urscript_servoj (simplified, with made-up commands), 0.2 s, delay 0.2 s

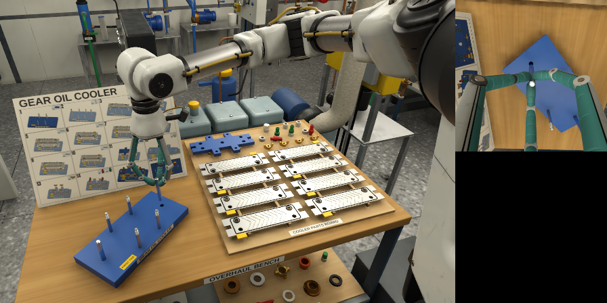R joints 52 69 -65 112 74 -85 -46, 490 -397 961, -1 0 -100, 4 100 0, 5, tips 0 -7 199, 7 5 199, -10 6 199. Torso joints 498. Base. Camera 244 213 1483, 9 -82 -56, -99 -12 1
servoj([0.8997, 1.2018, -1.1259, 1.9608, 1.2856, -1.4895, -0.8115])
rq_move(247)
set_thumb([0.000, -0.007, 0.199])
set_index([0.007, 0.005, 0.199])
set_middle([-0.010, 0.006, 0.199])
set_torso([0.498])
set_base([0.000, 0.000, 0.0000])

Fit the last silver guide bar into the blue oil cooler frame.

servoj([0.8863, 1.2026, -1.1303, 1.9604, 1.2716, -1.4685, -0.8131])
rq_move(255)
set_thumb([0.000, -0.002, 0.197])
set_index([-0.001, 0.001, 0.196])
set_middle([-0.002, 0.002, 0.196])
set_base([0.000, 0.000, 0.0005])
